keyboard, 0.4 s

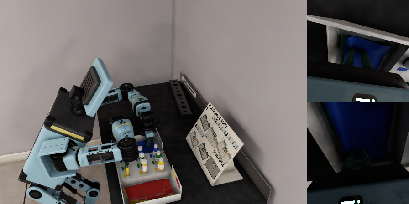R -229 1193 1378, 0 100 1, 25 1 -97, 20. L -55 1192 1423, 0 100 0, 25 0 -97, 20. Base. Camera 1216, -1 53 85, 100 2 0

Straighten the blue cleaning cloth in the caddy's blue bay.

R> a2 w6 L> a2 w6
